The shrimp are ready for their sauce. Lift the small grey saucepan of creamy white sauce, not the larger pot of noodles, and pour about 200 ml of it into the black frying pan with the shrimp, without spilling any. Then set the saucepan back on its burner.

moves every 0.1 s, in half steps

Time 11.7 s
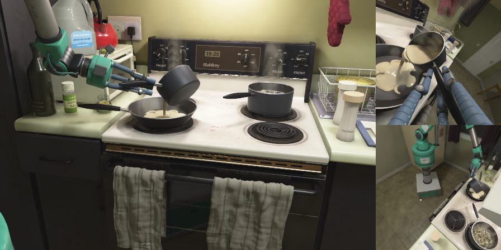C522 R468577519594532510533407482030e403452434

hold
hold
hold
hold
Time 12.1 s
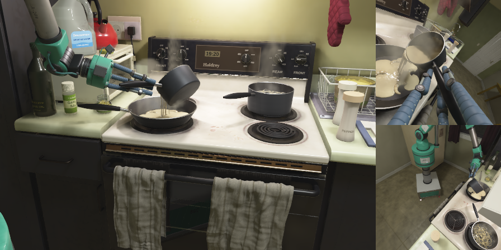C522 R468577520594532510533407482030e403452434

hold
hold
hold
R502496497506500501500
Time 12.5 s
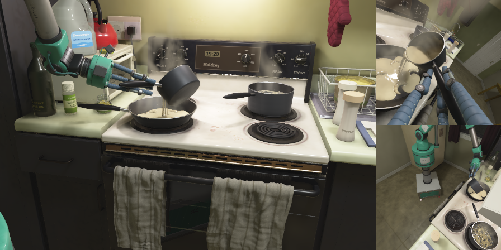C522 R468577520594532510533408481030e403452434

R503496495511500509500
R507494492517500518500
R510496492523500521500
R511498490525500524500
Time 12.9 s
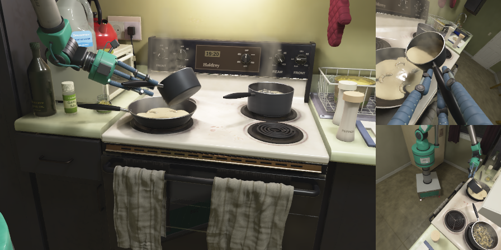C522 R470577518588544515547417470030e406445428

R510500492527500526500
R509502494527500526500
R507506492527500526500
R507506492526500527500
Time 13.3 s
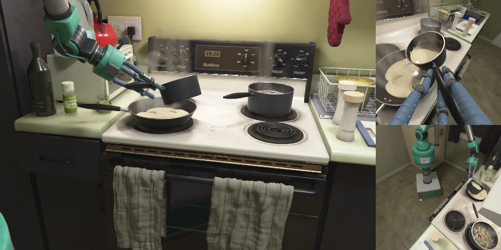C522 R472578517576559526564436457030e412435419

R504506493524500526500
R506506494525502524500
R510508492525504524500
R519506481521504522500
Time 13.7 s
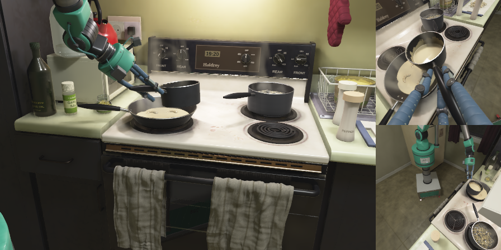C522 R474580515563568537575459447030e418429411

R532506466519506519500
R549506455518508513500
R563502447513510510500
R575498445507512504500
